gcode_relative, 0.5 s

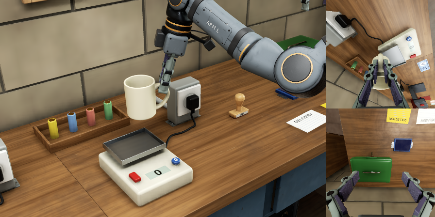R 642 -215 1141, 0 0 -100, 0 100 0, 106. L 557 494 1083, 14 20 -97, -86 51 -1, 14. Camera -239 1040 1538, 73 -49 -48, -57 -82 -2

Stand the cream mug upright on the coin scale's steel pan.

T1 G91 G1 X0.0 Y0.0 Z0.0 A0.0 B0.0 C0.0 S106.0
T2 G91 G1 X-33.2 Y40.6 Z-18.3 A0.0 B0.0 C0.0 S0.0
